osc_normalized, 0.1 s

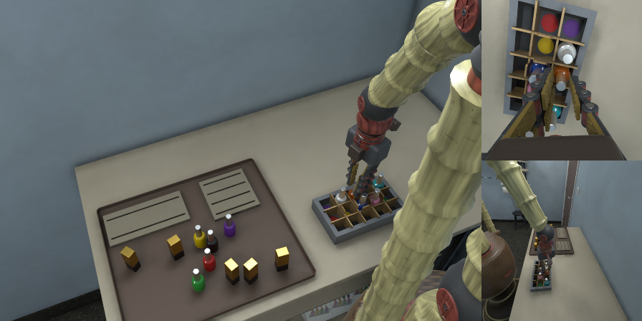R 465 68 91, 0 1 -100, 80 59 0, 22. Base. Camera -234 344 1011, 65 2 -76, -1 -100 -3

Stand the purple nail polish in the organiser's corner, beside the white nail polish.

[-0.001, 0.002, 0.024, 0.000, 0.000, 0.000, 0.66, 0.000, 0.000, 0.000]
